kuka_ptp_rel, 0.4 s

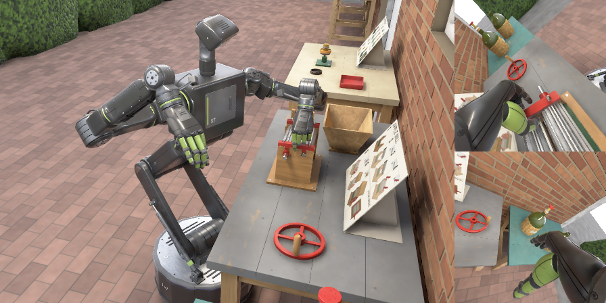R joints 119 79 -75 106 -90 97 -154, 403 -402 367, 0 0 -100, 100 0 0, 96, tips 15 -12 123, 21 106 124, 4 106 125, -13 107 122, -28 104 102. L joints 60 51 -41 129 86 -92 8, 361 155 179, -7 12 -99, -49 86 14, 19, tips 15 -23 124, 15 -71 125, 6 -43 74, -10 -40 66, -21 -39 59. Torso joints 313. Base. Camera 1165 -1013 925, -62 61 -49, 69 72 2

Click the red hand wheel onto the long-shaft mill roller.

R: PTP_REL {A1 -2.65, A2 -3.76, A3 -1.59, A4 3.14, A5 -3.97, A6 -1.61, A7 6.37}
R: GRIP(75.9)
R: SET_thumb({thumb_x 0.2, thumb_y 15.2, thumb_z 1.6})
R: SET_index({index_x -0.1, index_y -15.8, index_z 0.8})
R: SET_middle({middle_x 0.0, middle_y -14.5, middle_z 0.1})
R: SET_ring({ring_x 0.1, ring_y -13.6, ring_z 0.2})
R: SET_little({little_x 0.0, little_y -9.0, little_z 4.0})
L: PTP_REL {A1 5.87, A2 -0.90, A3 2.11, A4 -1.30, A5 4.33, A6 -4.02, A7 4.10}
L: GRIP(18.8)
